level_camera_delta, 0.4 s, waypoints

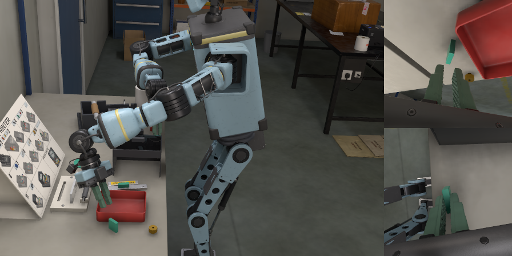R -85 895 1731, 7 97 -25, -97 0 -25, 9. L -213 865 1201, 39 86 -31, 62 0 78, 15. Base. Camera 959, 3 44 90, 100 -7 0

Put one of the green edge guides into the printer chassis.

R483407521503518499491 L500500500 B500500500
